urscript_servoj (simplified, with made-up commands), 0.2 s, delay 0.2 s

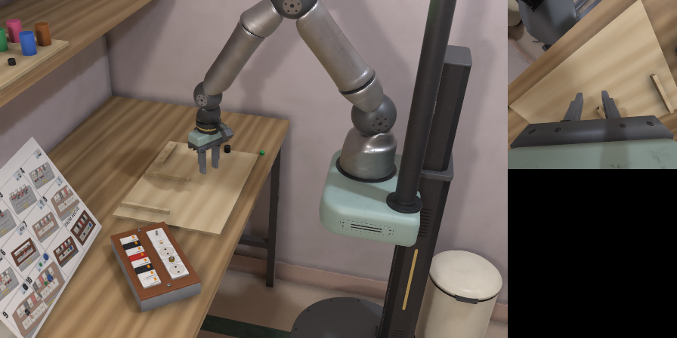R joints -22 31 -18 120 18 31 22, 475 53 94, 0 0 -100, 52 85 0, 35. Torso joints 529. Base. Camera 23 1431 996, 19 -83 -53, -97 -24 2
servoj([-0.3819, 0.5458, -0.3129, 2.0877, 0.3181, 0.5488, 0.3883])
rq_move(174)
set_torso([0.529])
set_base([0.000, 0.000, 0.0000])

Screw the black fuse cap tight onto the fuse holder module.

servoj([-0.0446, 0.5526, -0.2314, 2.0551, 0.2331, 0.5581, -0.0908])
